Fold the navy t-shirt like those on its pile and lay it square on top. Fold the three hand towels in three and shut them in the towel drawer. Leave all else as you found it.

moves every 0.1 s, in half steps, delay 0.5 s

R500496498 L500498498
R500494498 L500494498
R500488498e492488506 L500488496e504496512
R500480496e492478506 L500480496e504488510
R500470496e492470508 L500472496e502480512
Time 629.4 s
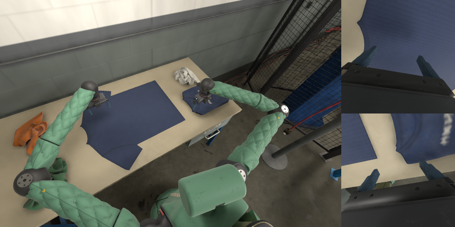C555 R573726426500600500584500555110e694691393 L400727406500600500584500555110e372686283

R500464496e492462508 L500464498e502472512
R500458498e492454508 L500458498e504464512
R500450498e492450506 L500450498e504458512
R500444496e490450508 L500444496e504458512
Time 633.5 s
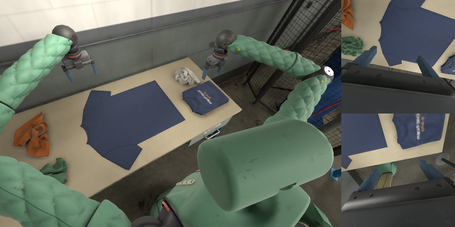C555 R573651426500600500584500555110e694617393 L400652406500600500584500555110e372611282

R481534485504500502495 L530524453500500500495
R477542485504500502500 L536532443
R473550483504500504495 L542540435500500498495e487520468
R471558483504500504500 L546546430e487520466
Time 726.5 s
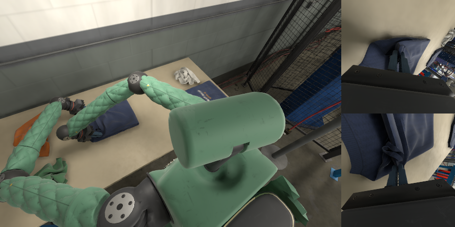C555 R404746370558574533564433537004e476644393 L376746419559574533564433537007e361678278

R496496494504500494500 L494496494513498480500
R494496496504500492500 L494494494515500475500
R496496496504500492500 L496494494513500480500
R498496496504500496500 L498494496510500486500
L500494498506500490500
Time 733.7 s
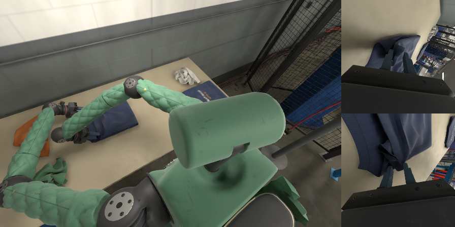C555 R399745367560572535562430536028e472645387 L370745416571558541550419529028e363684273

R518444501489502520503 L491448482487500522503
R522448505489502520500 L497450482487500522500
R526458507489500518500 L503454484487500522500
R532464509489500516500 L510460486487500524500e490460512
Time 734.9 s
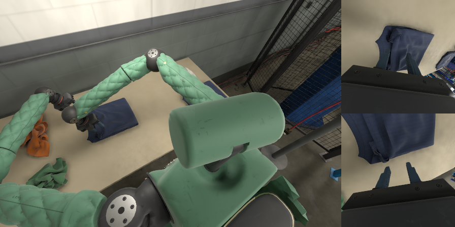C555 R409723369531593518581464547043e496624416 L366723406541588524577453544044e354659267

R594486545491500516503 L555474464487500520500e499476516
R590488543490500514500 L553476466489500518500
R579490539492500512500e603504537 L549480470489500516503
R567494534494500508500 L543486475490502514500
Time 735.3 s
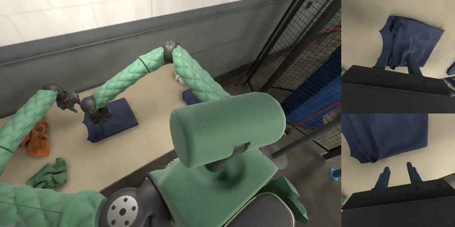C555 R425717378517598511585480549046e516621431 L374716398522596514584474548047e352652265

R555496526494500506500 L535490481492502512500
R537498517496500504500 L526494487
R524498511498500504500 L518494491496500504500
hold
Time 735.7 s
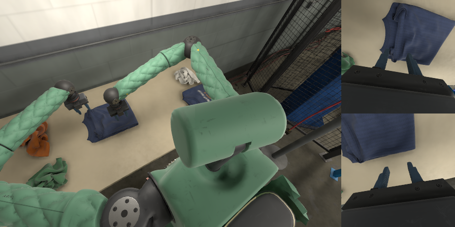C555 R444715387505600504586494550049e543620443 L385711391508600505586491550047e352646265

R506498500
L504496500
hold
hold
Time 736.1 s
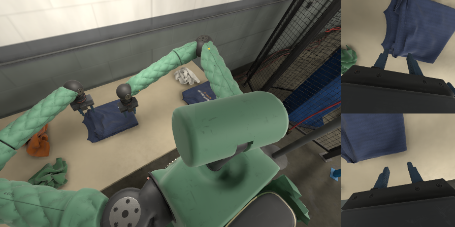C555 R454714392500600501587499550049e559621448 L392709388500600501587499549050e352644267

hold
R502496500
L500498500 B499500500
R500498502 L498498502 B498499500
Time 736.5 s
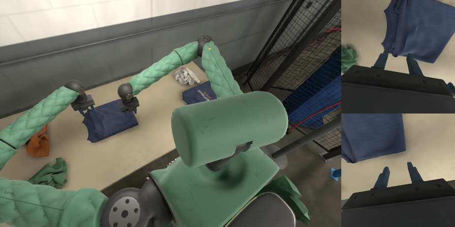C555 R455715392500600500587500550049e561621448 L392709387500600500587500549050e352644268

R498498502 L498496502 B497499500
R498496504 L498494504 B497499500
R494496506 L496496504 B496499500
R492498508 L494498506 B494498500
R492498508 L492498508 B493498500
R492496508 L492494508 B493498500
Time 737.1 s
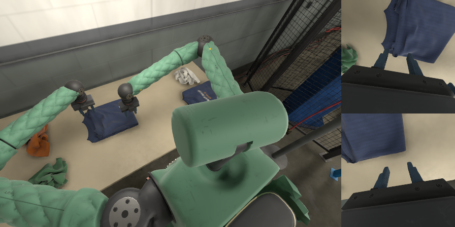C555 R455715393500600500587500550049e562621448 L392710388500600500587500549050e352644268

R490498508 L490496510 B492498500
R488498510 L488498510 B491497500
R486498512 L486498512 B491497500
R486496514 L486496514 B490497500
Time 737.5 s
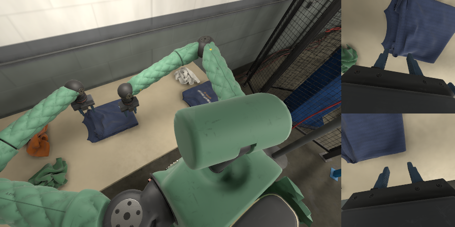C555 R455715393500600500587500550049e562621447 L392710388500600500587500549050e354644267

R484498515 L484496515 B489496500
R484498515 L486496514 B488496500
R482498515 L485496517 B487496500
R482496515 L483496517 B487496500
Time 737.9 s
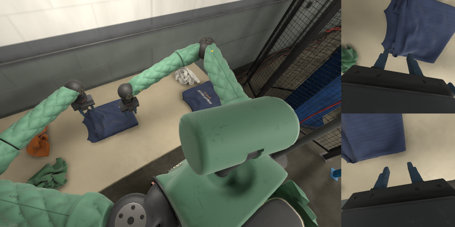C555 R455715392500600500587500550049e564621444 L392710388500600500587500549050e357644266

R481496517e478504495 L479496517 B486496500
R479496519 L479496519 B486496500
R479496519 L481494517 B486496500
R479498521 L479496521e505498526 B485495500
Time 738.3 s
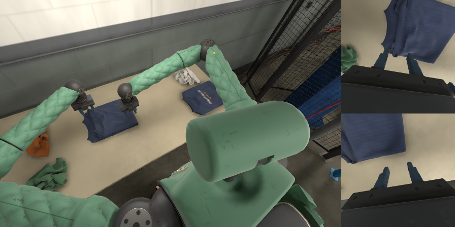C555 R455715393500600500587500550049e566622441 L392710388500600500587500549050e361645265

R479498521 L479496521 B484495499
R479496521 L477494521 B484495499
R477496521 L477494521 B483495500
R475496521 L475498521 B483495500
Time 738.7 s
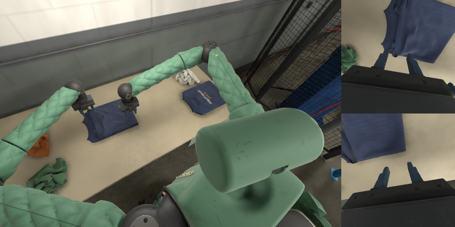C555 R455714393500600500587500550049e567621436 L392710388500600500587500549050e366645264

R475496519 L477498521 B484495500
R475498521 L475498523 B483495500
R475498523 L475496523 B483494500
R477496523 L477494521 B483494500
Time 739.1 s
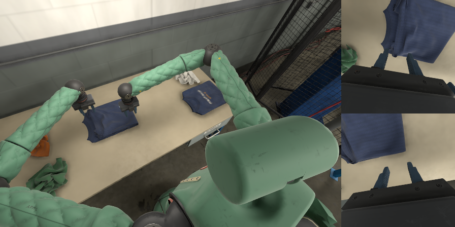C555 R455715393500600500587500550049e570623431 L392709388500600500587500549050e372644263

R477496521e470510491 L479494521 B483495500
R477498519e466508489 L477496521 B484495500
R475496521e466512489 L475496521 B484495500
R477498523 L475498521 B483495500
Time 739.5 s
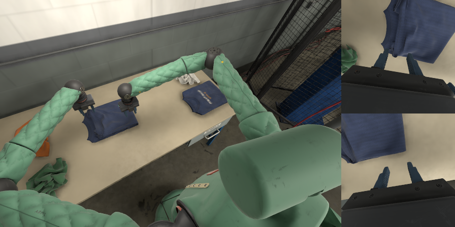C555 R455715393500600500587500550049e572624425 L392710388500600500587500549050e379644262

R477496521 L477494523 B483495499
R479496519 L481494519 B484495500
R479496521 L481494521 B485495500
R477498521 L477498519e513500540 B485495500
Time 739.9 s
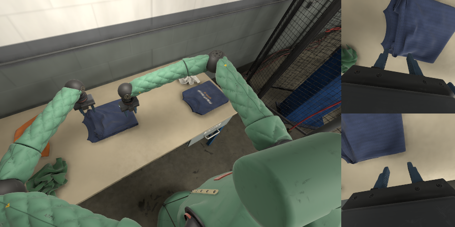C555 R455714393500600500587500550049e574624419 L392709388500600500587500549050e386644261

R479498519 L479498519e515504539 B485496500
R481498517 L479496519e515506539 B485496500
R481494517 L483496517 B486495500
R483498517 L483494517 B487496500
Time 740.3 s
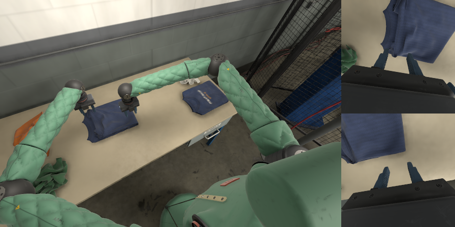C555 R455714393500600500587500550049e576625414 L392709388500600500587500549050e392644261

R483494517 L483494517 B487496500
R482496515 L484498515 B488496499
R484496513 L484498515 B489496500
R486496514 L486494514 B490497500
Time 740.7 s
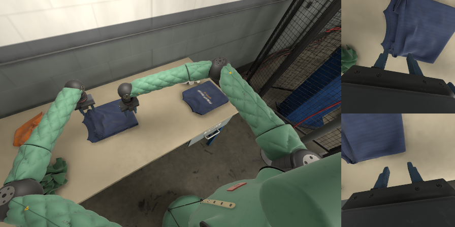C555 R455715393500600500587500550049e577625408 L392710388500600500587500549050e399644261

R486498512 L486496510 B490497500
R488496512 L488496510 B490497500
R490496508 L490496510 B492497500
R492496508 L492494510 B493498500
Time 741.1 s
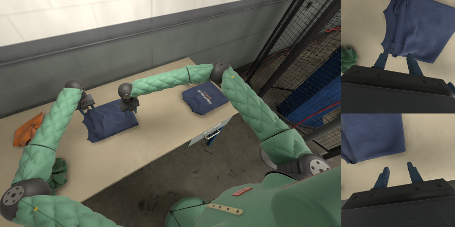C555 R455715393500600500587500550049e578627403 L392710388500600500587500549050e405644262

R492498508 L492496508 B493498500
R492498506 L494498506 B494498500
R494496506 L496496504 B495499500
R498496504 L498496504 B496499500
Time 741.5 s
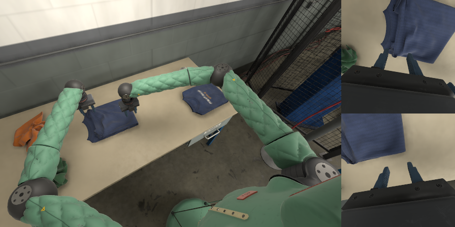C555 R455715393500600500587500550049e579628399 L392710389500600500587500549050e410644262

R500498502 L498496502 B497499500
R500496502
L502496502 B499500500
hold
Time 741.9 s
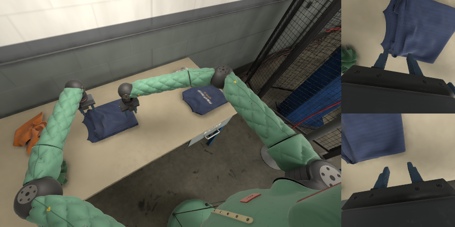C555 R455715393500600500587500550049e579628396 L392710389500600500587500549050e413644263

hold
hold
R504498500500502500500 L504496498500502500500
R502500502500504500500 L506498498500506500500
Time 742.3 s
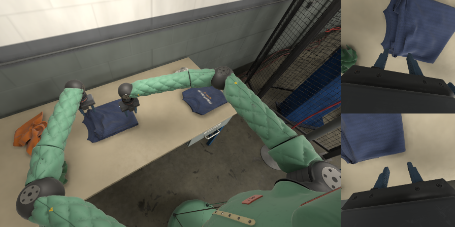C555 R455715393500600500587500550049e579629395 L392710388500600500587500549050e415644262

R500502504500510500500 L506502496500510500500
R496502506500514500500 L504506496500514500500
R494506510500520500500 L504508496500518500500
R492510512500526500500 L506512496500524500500
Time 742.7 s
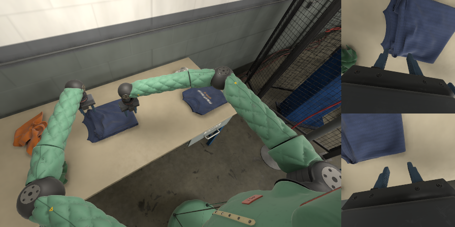C555 R455715393500600500587500550049e579629395 L392710389500600500587500549050e415644263

R493512516500530502500 L506514496500530500500
R491512518500534502497 L506516494500534500497
R491514520500536500500 L506518494500536500500
R491518518500540500500 L506520494500540500500e513516524
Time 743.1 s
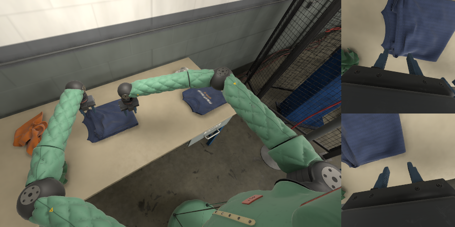C555 R454715394500600500590500544049e579629394 L393711388500600500590500543050e415645262

R491518516502540500500 L506522494500540500500e513514522
R491518516502540500500 L506520494500540502500
R491518516500540502500 L506522494500540500500
R493518516500538502500 L506522494500538500497
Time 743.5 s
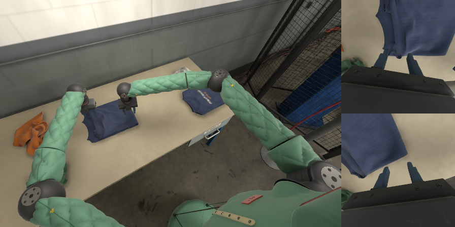C555 R451719399500600500598500520048e576632393 L393715387500600500598500520047e414647261

R493520516500540500497 L506524494500538500500
R492520514500540500500 L504520494500538500500
R494520512502538500500 L504520496500540500500
R494520510502538502500 L506522496502540500500e513516524
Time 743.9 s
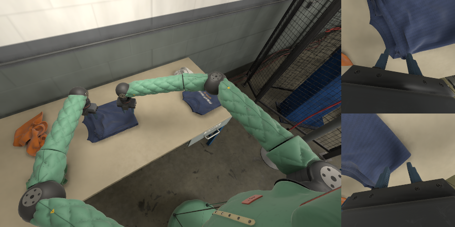C555 R449723402501600500600499494046e572635391 L394720386500600500600500494047e414648261

R494520510500540502500 L506524496502538500500
R496520508500540500500 L504522494500538500497
R498520508500538500500 L506522496500538500500
R498522506500538500497 L504522496500538500500
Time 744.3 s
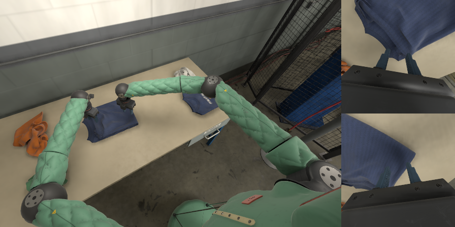C555 R446729406500600500592499462043e569638389 L394726385500600500592500462044e414651260

R500522508502540500500 L504524496500540502500
R500520504502538502500 L506524498500538502500
R500520504500526502500 L506524498500526500500
R500522502 L506524498500512500500
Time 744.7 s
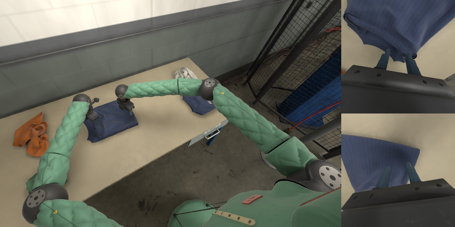C555 R445734408500600500578500437043e566642387 L395732384500600500578500437041e415653260

R500524502500502500500 L506524498e517518529
R500524502 L506524500
R502522502 L506522500
R502520500 L506522500
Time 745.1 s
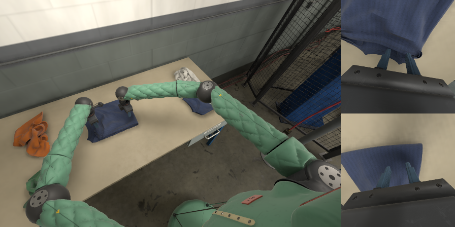C555 R444739409500600500559500419040e565645385 L395737384500600500559500419041e415656260

R504520502 L506520498
R502518500 L506518498
R502514498 L506512498
R502508498 L504508500
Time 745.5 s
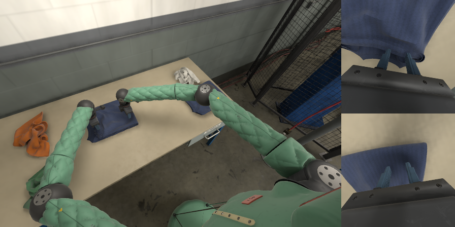C555 R443745410500600500555500417040e563649384 L395743384500600500555500416041e416658260

R504504500 L504504500
L504500500
hold
hold
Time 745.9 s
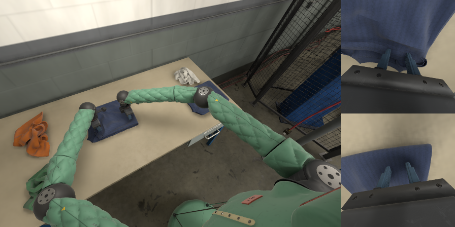C555 R443750411500600500555500417040e562652382 L396749384500600500555500416041e417661261

R502498498 L502498498
hold
R504500498 L502500500
R504500500
R504500500 L504500500
R504500498
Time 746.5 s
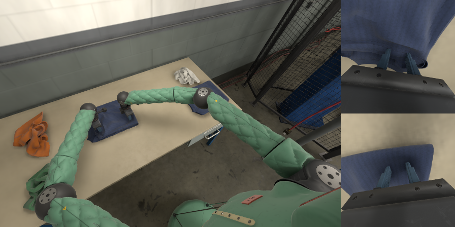C555 R443751411500600500555500417040e561653382 L397751384500600500555500416041e417662261

R504500498 L504500498
L502500498
R502500498 L502500498
L502500500
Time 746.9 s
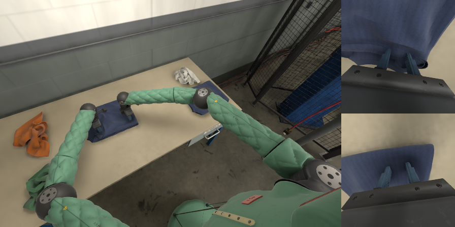C555 R443752411500600500555500417040e561654382 L396751384500600500555500416041e417662262

R504500498
hold
hold
hold
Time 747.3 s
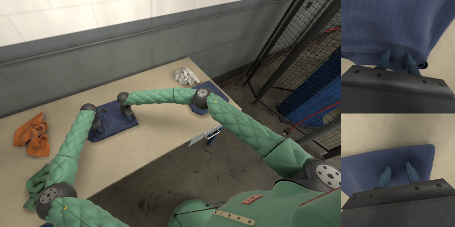C555 R443753411500600500555500417040e561654381 L397752384500600500555500416041e418662262

hold
L506498498
R508498498 L508498496
R516500493 L514498494
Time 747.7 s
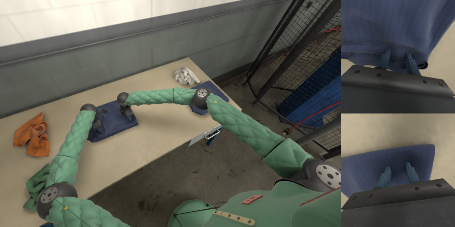C555 R443754411500600500555500417040e561655381 L396752384500600500555500416041e418663262

R522500491 L522498491
R530498489 L530498487
R538500487 L535498483
R545500482 L545498480
R551498478 L553498478
R557496476 L559500474500498500500
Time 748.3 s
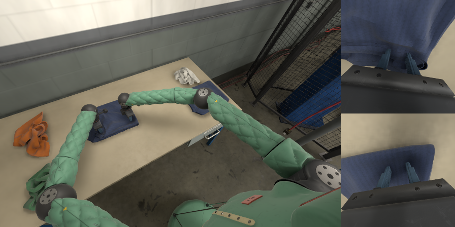C555 R444754410500600500555500417040e562655382 L398753383500600500555500416041e417663261

R561498474 L561498474
R563500474 L565498474
R563500474 L563498472
R563498474500498500500 L563500472
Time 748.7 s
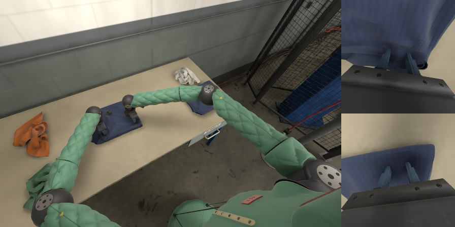C555 R453754407500600500555500417040e570653387 L406753380500600500555500416041e416663257

R563498474 L563500474500498498500
R563500474 L563500474
R563500474 L563498472
R561500474 L561498472
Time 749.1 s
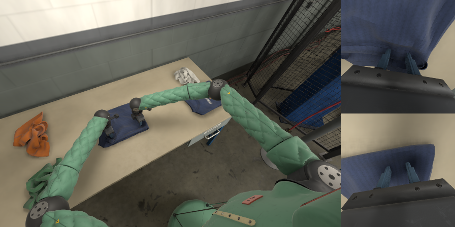C555 R465754401500600500555500417040e582649394 L419753374499600500556501417041e414664251

R563500474 L563500472
R565500474 L563500472
R563500474 L563498474
R563500474 L563500472
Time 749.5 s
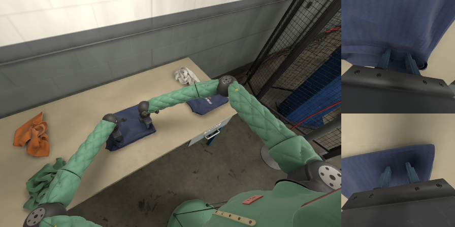C555 R478755396499600501556501417040e593647400 L432753368500600501556500417041e413665247

R563500474 L563500472500498500500
R563500474500498498500 L563500472
R563500474 L563500474
R563500474 L563500474
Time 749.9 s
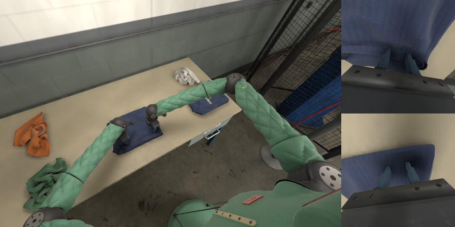C555 R491755390499600501556501417040e604645403 L445753363500600501556500417041e412667244

R563500474 L563500472
R563500474 L563500472
R565502474500498500500 L563500472498498500500
R563502474 L563500474
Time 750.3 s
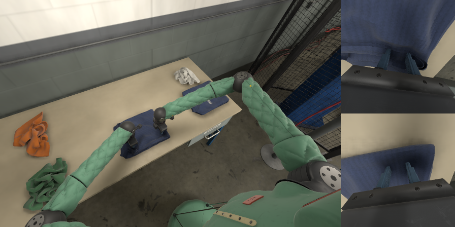C555 R502755385500600500556501417040e615643406 L456754357500600501557501418041e412669242

R559500476 L559500476
R555500476 L555500476
R547502480 L547500478
R541502483 L541502481
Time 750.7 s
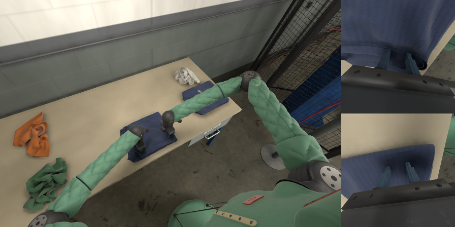C555 R517755379500600501557501418040e625642407 L471754351500600500557500418041e413671242

R532500485 L534500485
R524502489 L524500489
R516502493 L516500493
R510500498
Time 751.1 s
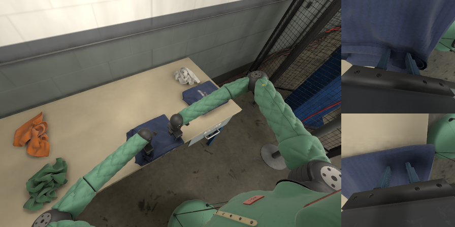C555 R528755374500600501557501418040e635642408 L483754346500600500558500418041e414674243

L504500498
hold
hold
hold
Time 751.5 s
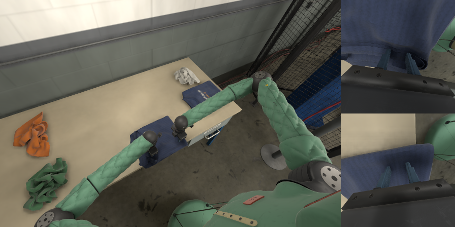C555 R534755372500600500557501418040e641642408 L489754343500600500558500418041e415675244

hold
R502502496 L500500498
R506502492 L504500494
R508500490 L506500490
R508500490 L506500488
R506502492 L504500492
hold
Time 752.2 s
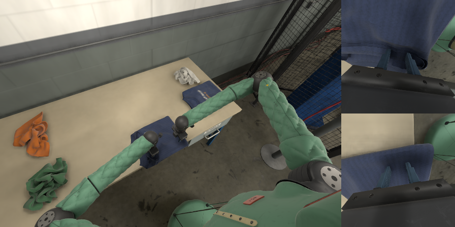C555 R535755372500600500557500418040e642642408 L490754343500600500558500418041e415676244

hold
hold
hold
R500498498 L502498498
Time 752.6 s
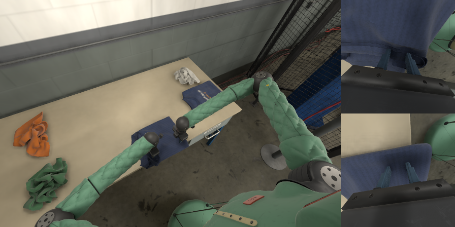C555 R536755370500600500557501418040e643643408 L491754341500600500558500418041e415676243

R500496498500500500503 L502494498502500502500
R500492500500500500503 L500486498
R500486500 L500480498502500502504
R500478500 L502472498504500502500
R502474500500500500505 L502464498506500504507
R502468498 L504460496506500504500
